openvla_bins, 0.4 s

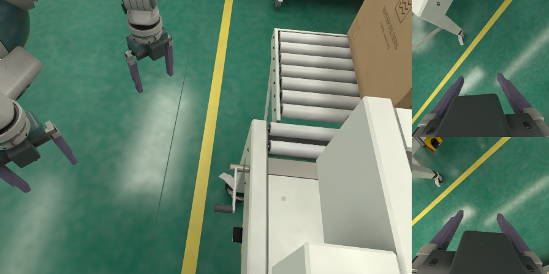R -290 64 545, -3 52 85, -78 52 -35, 80. L -128 -145 737, -3 52 85, -78 52 -35, 80. Camera 1286, 3 -52 -85

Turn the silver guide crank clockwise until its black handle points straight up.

127 142 150 128 128 128 255 127 141 149 128 128 128 255
